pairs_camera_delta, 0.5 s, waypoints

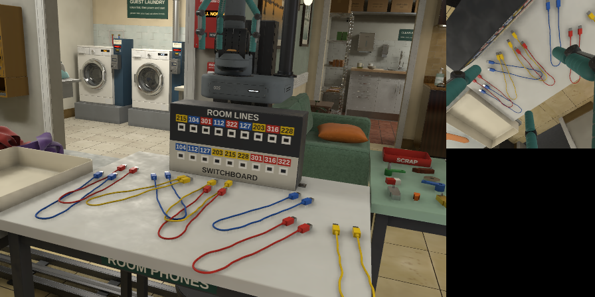R 4 -246 977, -5 96 26, 95 13 -30, 128. Base. Camera 396, 5 -96 -26

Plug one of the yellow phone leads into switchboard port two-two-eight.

position x=-1 y=+0 z=+0 | base forward=+2 left=+117 turn_left=-0.1
